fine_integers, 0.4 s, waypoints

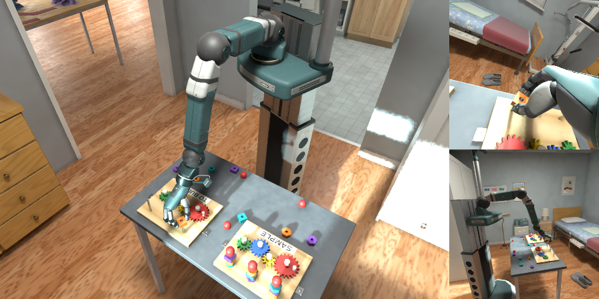R 618 232 93, 0 27 -96, 100 0 0, 25, tips 15 25 124, 21 65 126, 4 65 125. Base. Camera 852 863 1020, -42 -61 -67, -82 57 -2
61786,23152,9295,-20719,-20783,-2853,2519,1501,2491,12436,2122,6541,12562,438,6480,12501,0,0,0

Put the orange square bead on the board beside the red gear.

61819,23233,6384,-19143,-23853,-1061,1063,1621,3782,12153,2084,5568,12229,445,6001,12334,0,0,3
